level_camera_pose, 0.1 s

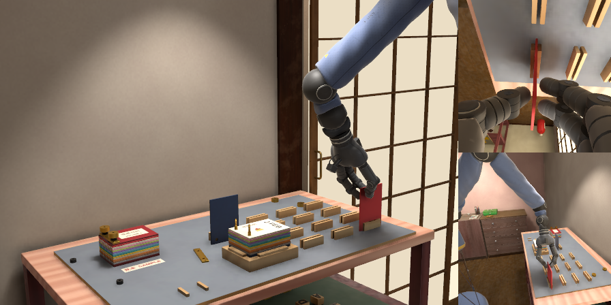R 373 424 1522, 41 87 28, -56 0 83, 9, tips 0 -16 177, 15 15 178, -15 15 178. Base. Camera 552, 0 20 98, 100 2 0
R593606630541587528444500583009t500500500i500500500m500500500 B500500500

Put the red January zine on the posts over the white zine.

R593607630541587528444500583000t500505500i500495500m500495500
